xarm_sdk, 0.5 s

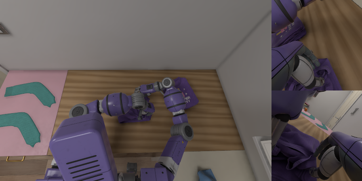R 592 -165 53, -1 33 -94, -1 94 33, 31, tips 15 24 124, 21 70 125, 4 70 125, -13 70 121. L 458 -187 63, -5 25 -97, -20 94 26, 31, tips 15 -24 124, 21 -70 125, 4 -70 125, -13 -71 122. Base. Camera 199 -102 903, 46 -3 -89, -1 -100 3
right.set_servo_cartesian([592.0, -164.6, 52.8, 160.5, -0.1, -179.2])
right.set_gripper_position(270)
right.move_thumb(14.7, 24.2, 124.1)
right.move_index(21.0, 69.6, 125.4)
right.move_middle(3.7, 69.8, 125.2)
right.move_ring(-12.9, 70.1, 121.4)
left.set_servo_cartesian([458.2, -186.6, 62.5, 165.0, 0.0, -167.8])
left.set_gripper_position(275)
left.move_thumb(14.9, -23.9, 124.3)
left.move_index(20.9, -69.6, 125.3)
left.move_middle(3.7, -70.2, 125.4)
left.move_ring(-12.8, -70.7, 121.8)
base.move(0.0, 0.0, 0.0)

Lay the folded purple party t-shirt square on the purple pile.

right.set_servo_cartesian([591.6, -172.6, 70.1, 162.8, -0.1, -179.2])
right.set_gripper_position(274)
right.move_thumb(14.8, 23.8, 124.1)
right.move_index(20.9, 69.4, 125.3)
right.move_middle(3.8, 70.4, 125.3)
right.move_ring(-12.9, 70.2, 121.3)
left.set_servo_cartesian([452.4, -187.2, 107.7, 170.6, 0.3, -161.6])
left.set_gripper_position(294)
left.move_thumb(15.1, -23.5, 124.4)
left.move_index(20.9, -70.7, 125.3)
left.move_middle(3.7, -71.3, 125.4)
left.move_ring(-12.8, -71.8, 121.8)
